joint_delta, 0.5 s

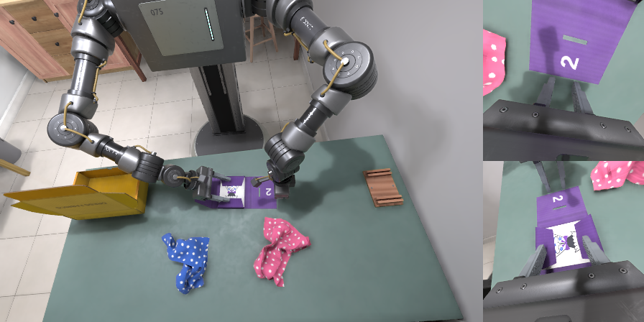R joints 71 17 -106 85 -21 4 -115, 517 64 30, 4 75 -66, 100 -6 -1, 71. L joints 90 28 -126 90 -55 0 -121, 532 261 13, 0 0 -100, -100 6 0, 33. Torso joints 652. Camera 819 200 813, -47 -9 -88, 3 99 -11

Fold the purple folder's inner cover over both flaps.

R499496495499497490497501 L483500538495469488496500 T499
